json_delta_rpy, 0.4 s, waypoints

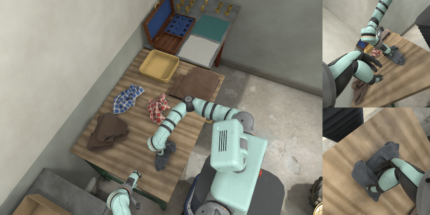R 444 -48 854, 5 -74 -67, -5 67 -74, 42, tips 12 14 105, 18 69 106, 3 68 106. L 464 212 989, 4 -23 -97, -16 96 -23, 17, tips 9 -24 103, 23 -54 107, 2 -54 106. Base. Camera 185 371 2148, 26 -43 -86, -89 -45 -5

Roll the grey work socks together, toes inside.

{"right": {"position": {"x": -0.2, "y": -1.7, "z": 34.0}, "rotation": {"roll": 13.9, "pitch": 0.7, "yaw": 0.1}, "grip": 0.76, "thumb": {"thumb_x": -0.2, "thumb_y": -10.9, "thumb_z": -0.6}, "index": {"index_x": 0.0, "index_y": 7.5, "index_z": -0.3}, "middle": {"middle_x": 0.0, "middle_y": 8.5, "middle_z": -0.4}}, "left": {"position": {"x": -0.8, "y": -6.6, "z": -3.8}, "rotation": {"roll": 1.3, "pitch": 0.1, "yaw": 0.0}, "grip": 0.46, "thumb": {"thumb_x": 2.2, "thumb_y": 9.8, "thumb_z": 0.5}, "index": {"index_x": -2.0, "index_y": -11.0, "index_z": -1.0}, "middle": {"middle_x": 1.0, "middle_y": -10.0, "middle_z": -1.0}}, "base": {"forward": -0.1, "left": 0.2, "turn_left": 0.0}}
